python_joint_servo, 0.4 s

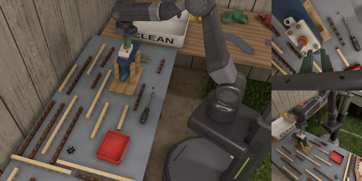R joints -16 35 69 0 76 111, 601 83 298, -1 -1 -100, -100 9 1, 16. Torso joints 439. Base. Camera -104 867 1115, 43 -52 -74, -77 -64 0
arm.servo_j([-0.273, 0.614, 1.206, -0.003, 1.328, 1.934])
arm.gripper.move(0.016)
torso.move(0.439)
base.move(0.000, 0.000, 0.000)

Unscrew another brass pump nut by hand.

arm.servo_j([-0.273, 0.643, 1.251, 0.000, 1.248, 1.947])
